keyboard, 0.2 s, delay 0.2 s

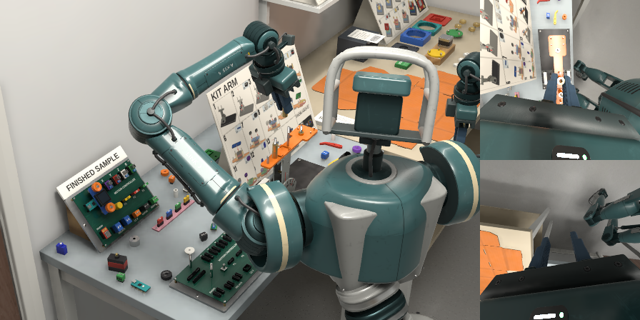R 555 977 1592, 0 100 0, -20 0 -98, 40. L 106 833 1516, 29 92 25, 67 -1 -75, 12. Base. Camera 1935, 0 54 84, 100 0 0

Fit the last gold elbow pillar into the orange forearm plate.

L> d3 f11 w1 x11
